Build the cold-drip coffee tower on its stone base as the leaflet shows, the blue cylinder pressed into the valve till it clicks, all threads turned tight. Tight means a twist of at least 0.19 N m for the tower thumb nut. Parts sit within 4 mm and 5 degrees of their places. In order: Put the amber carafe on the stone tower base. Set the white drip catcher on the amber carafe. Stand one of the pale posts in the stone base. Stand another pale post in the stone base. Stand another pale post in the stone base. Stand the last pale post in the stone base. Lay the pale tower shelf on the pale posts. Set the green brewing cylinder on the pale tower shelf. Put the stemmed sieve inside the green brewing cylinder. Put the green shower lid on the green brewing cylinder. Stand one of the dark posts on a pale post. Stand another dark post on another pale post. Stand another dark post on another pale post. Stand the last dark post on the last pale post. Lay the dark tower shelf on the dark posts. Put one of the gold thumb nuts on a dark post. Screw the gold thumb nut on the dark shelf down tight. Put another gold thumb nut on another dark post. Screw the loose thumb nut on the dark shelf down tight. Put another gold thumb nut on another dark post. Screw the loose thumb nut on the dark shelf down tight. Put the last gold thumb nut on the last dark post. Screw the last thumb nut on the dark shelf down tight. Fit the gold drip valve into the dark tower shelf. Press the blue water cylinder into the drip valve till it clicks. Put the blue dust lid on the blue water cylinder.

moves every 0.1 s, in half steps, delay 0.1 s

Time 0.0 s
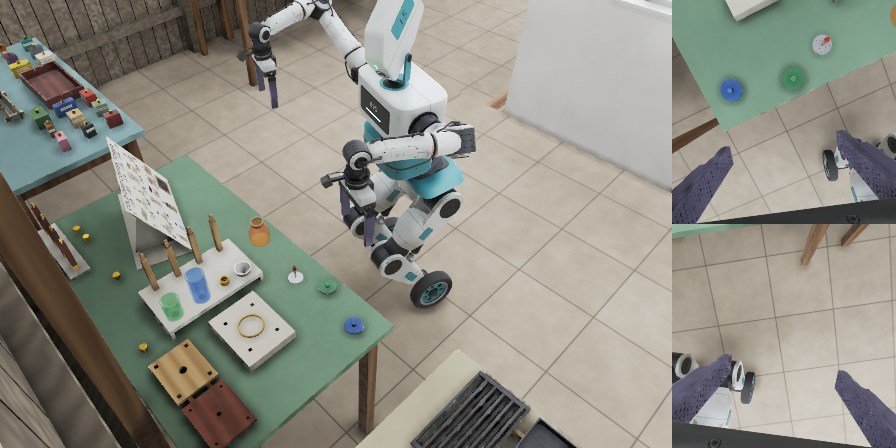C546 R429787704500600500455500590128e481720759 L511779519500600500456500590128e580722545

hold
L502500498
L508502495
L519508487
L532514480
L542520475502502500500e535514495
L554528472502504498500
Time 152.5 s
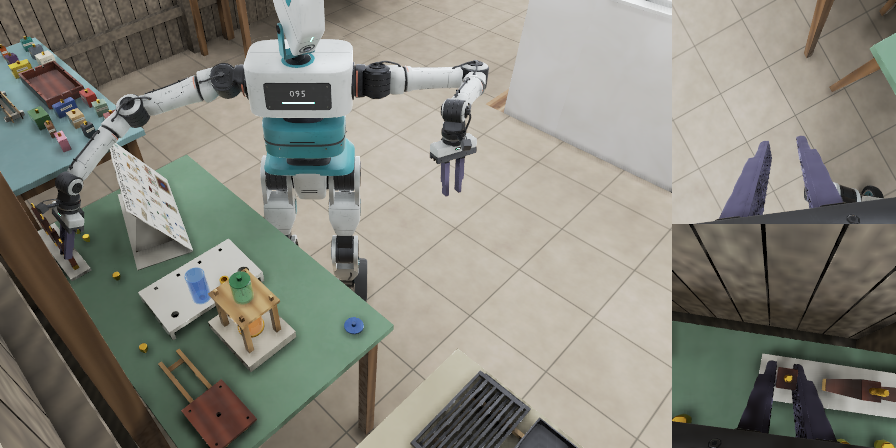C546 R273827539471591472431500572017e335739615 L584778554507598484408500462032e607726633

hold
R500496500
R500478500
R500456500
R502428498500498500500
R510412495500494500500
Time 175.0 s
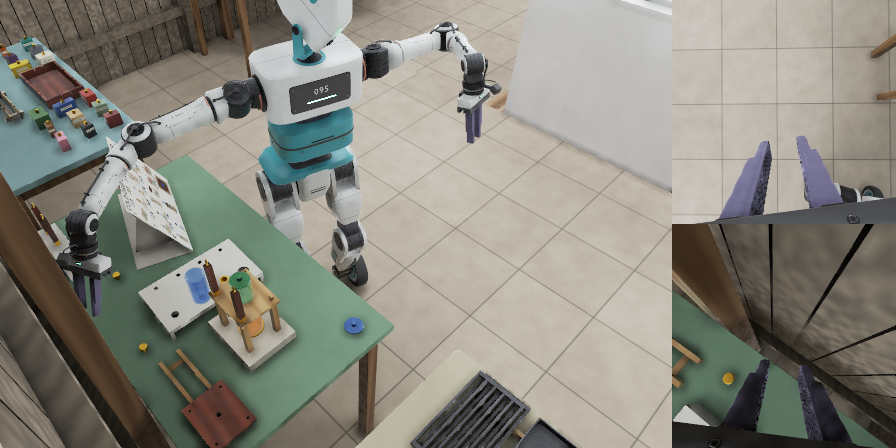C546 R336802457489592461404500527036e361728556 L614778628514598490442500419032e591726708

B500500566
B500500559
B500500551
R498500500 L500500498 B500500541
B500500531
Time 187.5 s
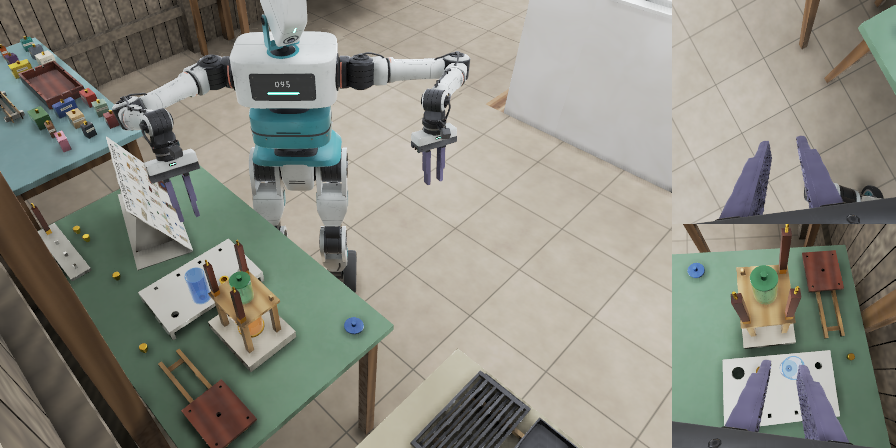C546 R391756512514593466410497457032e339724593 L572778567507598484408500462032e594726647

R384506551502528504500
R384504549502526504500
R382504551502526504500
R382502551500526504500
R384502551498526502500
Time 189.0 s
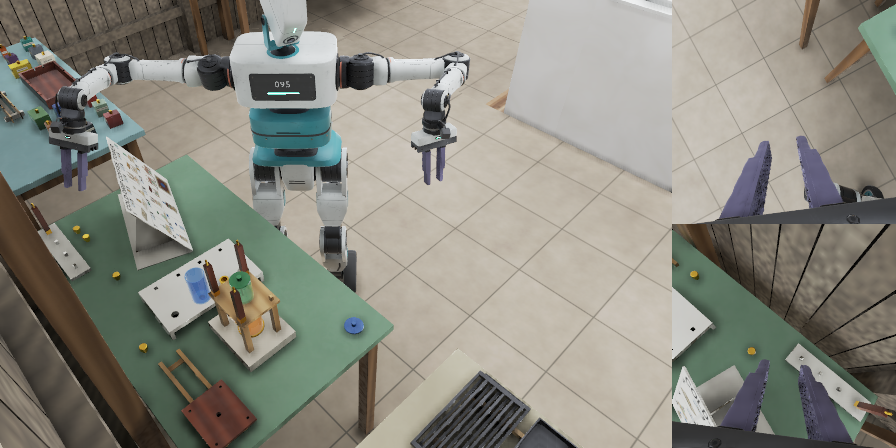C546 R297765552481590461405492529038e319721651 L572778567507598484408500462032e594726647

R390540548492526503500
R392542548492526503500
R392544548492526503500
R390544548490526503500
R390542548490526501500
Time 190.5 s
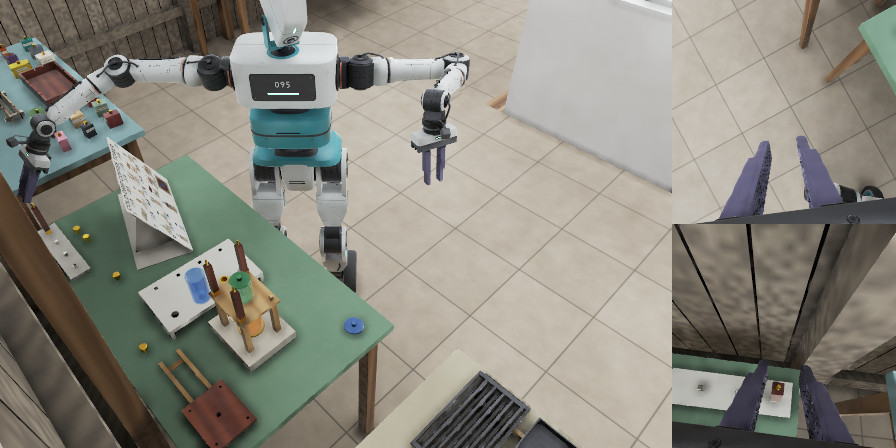C546 R233800581457581460432500573038e319724651 L572778567507598484408500462032e594726647

hold
hold
hold
R500500498
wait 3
R502522500498500500500
R504544500
R504562500500498500500
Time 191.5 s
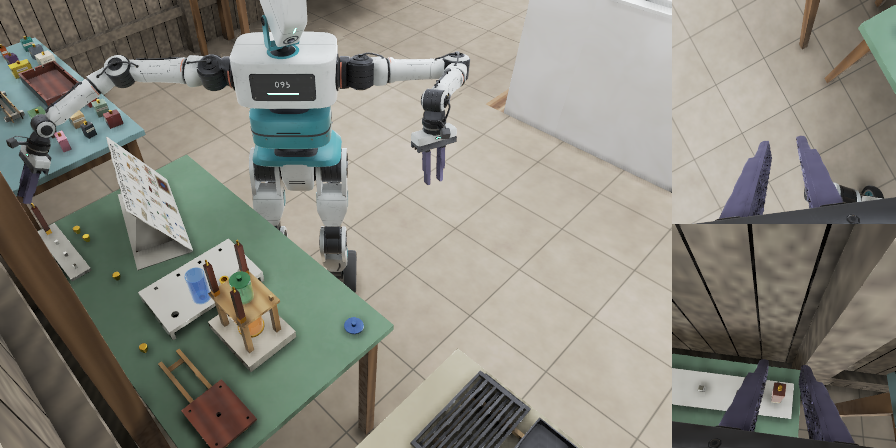C546 R233802580457581460432500573038e319724651 L572778567507598484408500462032e594726647

R502570500
R500572500
R498570500
R498558500
R500542500500500500462
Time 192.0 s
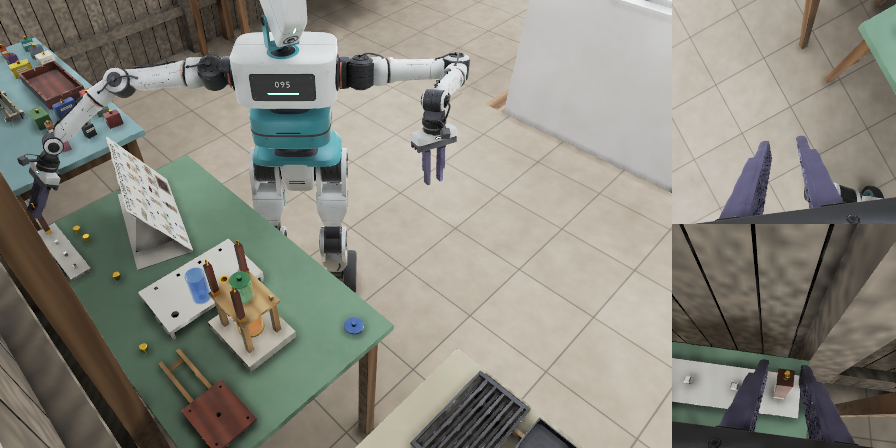C546 R233821580457581459431500573038e319731641 L572778567507598484408500462032e594726647

R500520502
hold
R500500500
hold
hold
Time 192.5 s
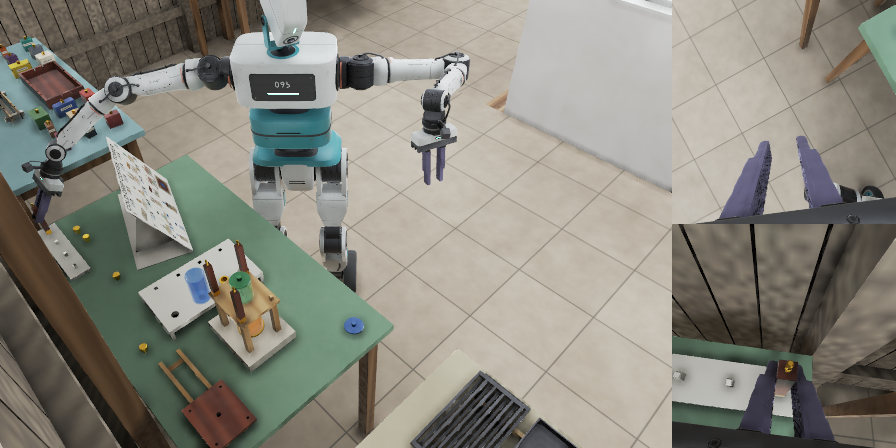C546 R233826580457581459431500573017e320734638 L572778567507598484408500462032e594726647

R500498498
R500480498
R500454500
R502426500
R508408499
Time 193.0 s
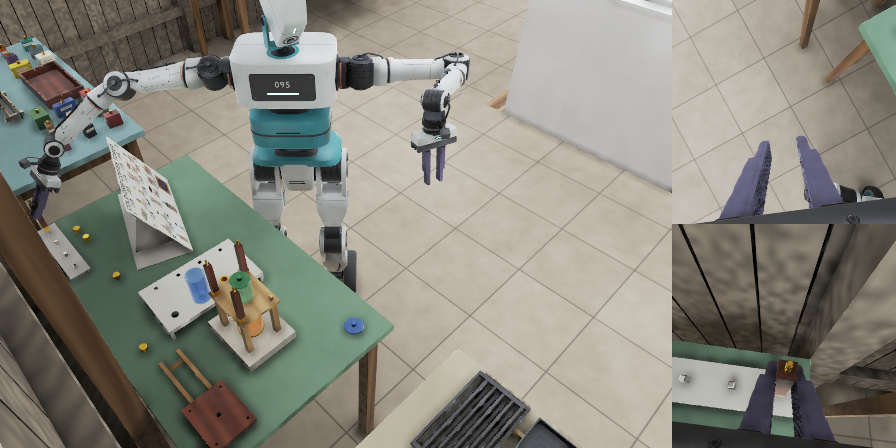C546 R233820580457581460431500573017e319731641 L572778567507598484408500462032e594726647

R527404488502494498500
R548408476504488498500
R573422464504484498500
R592438453506480496500e505490540
R600448448506478496500
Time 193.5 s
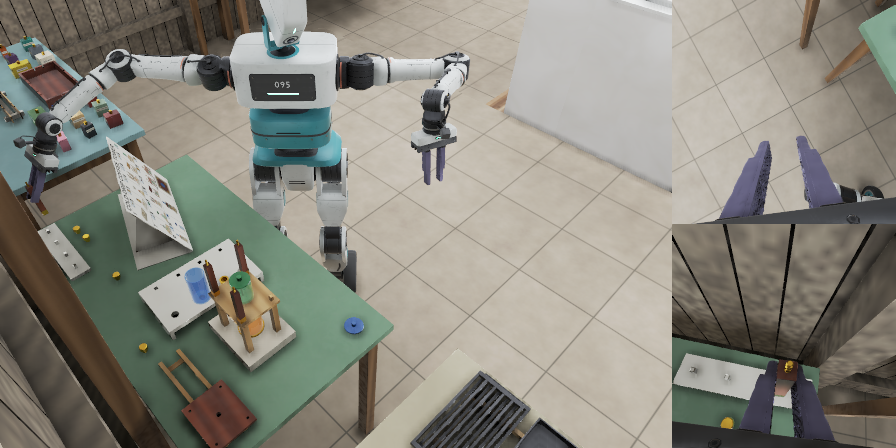C546 R246796574462582458425499566017e320722656 L572778567507598484408500462032e594726647

R603450446506478496500
R604450448506478496500
R604450448506476496500
R604450448506476496500
R604450446504476494500
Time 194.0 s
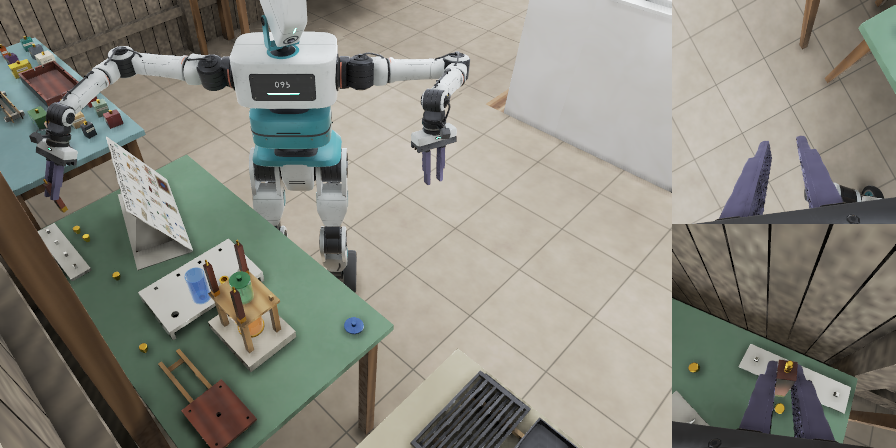C546 R276780559473586456412497548017e320721659 L572778567507598484408500462032e594726647

R604450446504476496500
R604450448504476496500
R604450448504478496500
R604450448502478496500
R602452448502478496500
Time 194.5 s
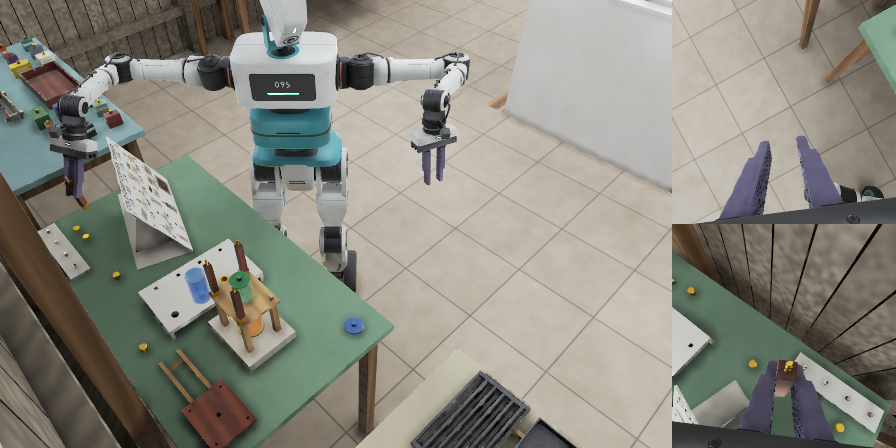C546 R302767546483588455405498530017e319722652 L572778567507598484408500462032e594726647

R604454448502476496500
R606458446502476498500
R606464446500478498500e508498426 Le502500500
R609470444500478498500e516494427
R611474444500476498500
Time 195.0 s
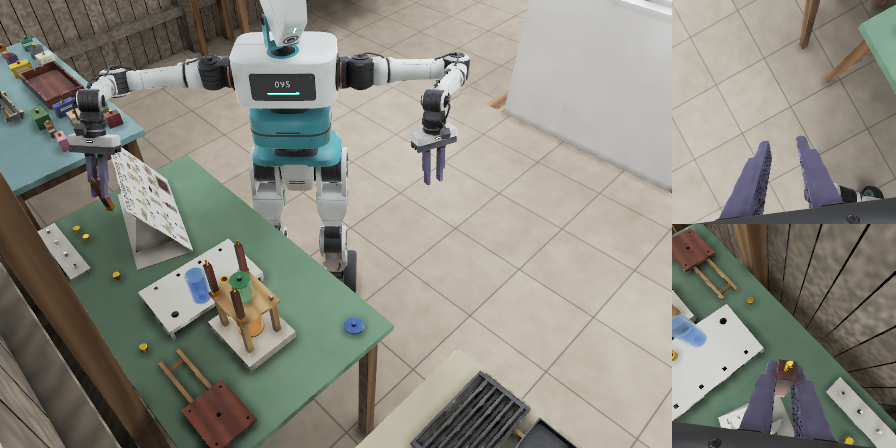C546 R334754530496589454400499507017e321723629 L572778567507598484408500462032e594726647

R611480444500476496500
R611484444498478496500
R611490444498478498500
R613496445498476498500e538496427
R613498445496478498500e539494433
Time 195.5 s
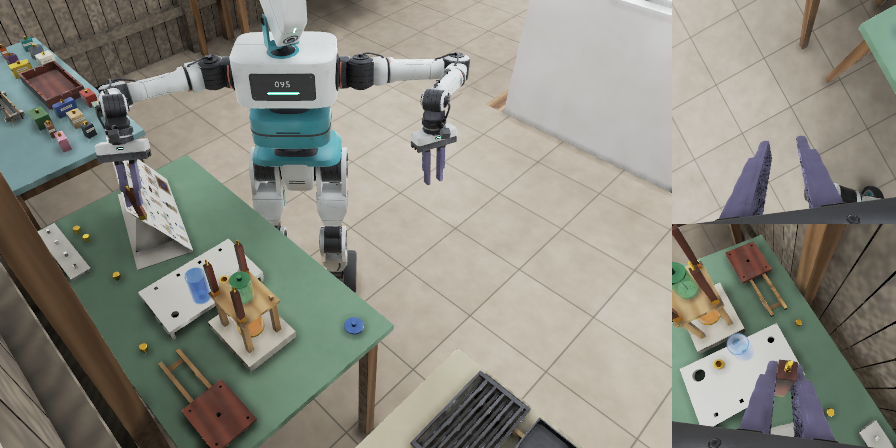C546 R362751516507589455401501487017e327723611 L572778567507598484408500462032e594726647

R611498444496478498500e545494433
R611500444496478498500
R613500445494478498500
R613498445494478498500
R611498444494478498500
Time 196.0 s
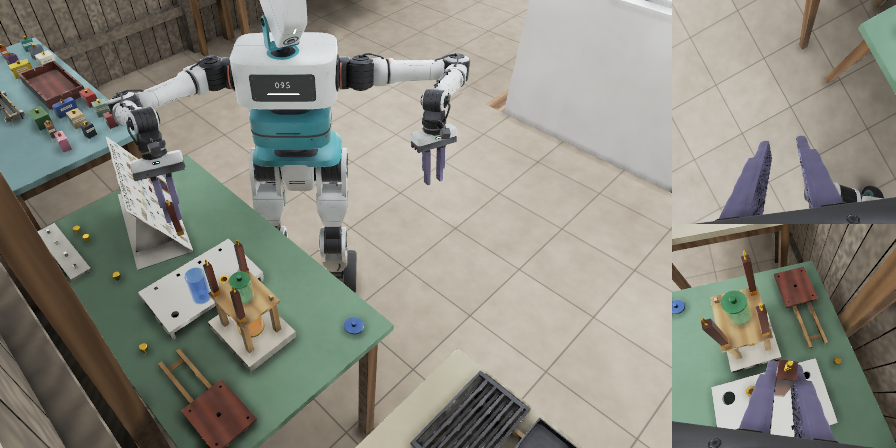C546 R393751501518587455406502467017e341722592 L572778567507598484408500462032e594727646

R613498445494478498500
R613498445494478498500
R611496442492480497500e584488452
R611498444492480497500e587488461
R611504444492480497500e597490463
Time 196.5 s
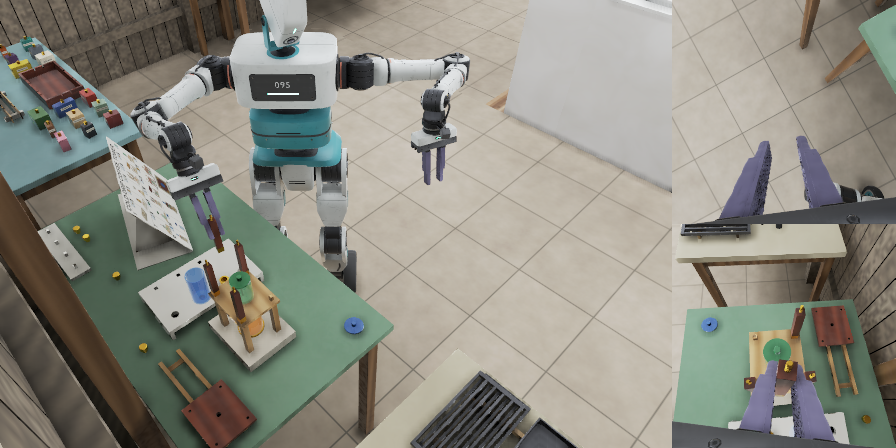C546 R423750486529585456415502448017e363720576 L572778567507598484408500462032e594727646

R609516444492480497500
R598538449490482497500
R583566458490484497500
R557588468494488498500
R532598480496492500500
